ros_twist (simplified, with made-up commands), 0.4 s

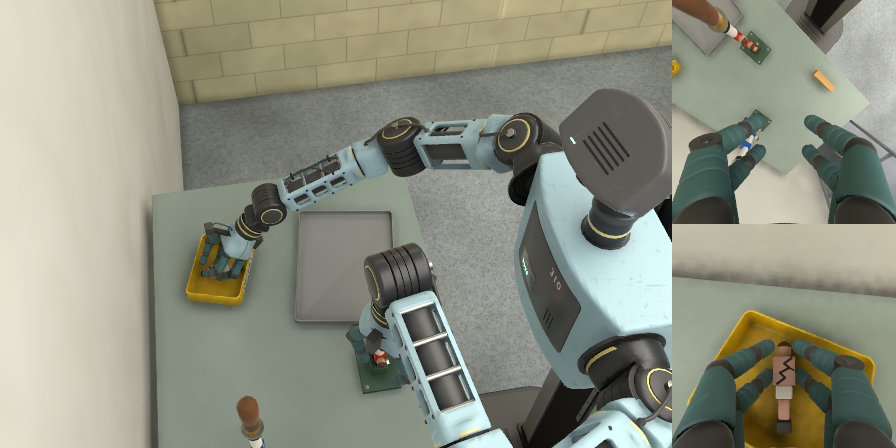R 661 -386 36, 64 9 -77, 13 -99 0, 17, tips 18 -17 131, 19 17 131, -19 18 131, -19 -18 131. L 385 84 419, 1 0 -100, -64 77 0, 41, tips 19 29 131, 19 -28 131, -19 -28 131, -19 29 131. Base. Camera 533 564 1403, -9 -60 -80, -99 17 -1

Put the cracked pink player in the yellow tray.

right_twist: {linear: {x: -0.001, y: 0.001, z: -0.004}, angular: {x: 0.01, y: 0.00, z: 0.01}}
right_gripper: {position: 0.017}
right_thumb: {thumb_x: 0.000, thumb_y: 0.000, thumb_z: 0.000}
right_index: {index_x: 0.000, index_y: 0.000, index_z: 0.000}
right_middle: {middle_x: 0.000, middle_y: -0.003, middle_z: 0.000}
right_ring: {ring_x: 0.000, ring_y: 0.002, ring_z: 0.000}
left_twist: {linear: {x: 0.000, y: 0.000, z: 0.000}, angular: {x: 0.00, y: 0.00, z: 0.00}}
left_gripper: {position: 0.041}
left_thumb: {thumb_x: 0.000, thumb_y: 0.000, thumb_z: 0.000}
left_index: {index_x: 0.000, index_y: 0.000, index_z: 0.000}
left_middle: {middle_x: 0.000, middle_y: 0.000, middle_z: 0.000}
left_ring: {ring_x: 0.000, ring_y: 0.000, ring_z: 0.000}
cmd_vel: {linear: {x: 0.000, y: 0.000}, angular: {z: 0.000}}
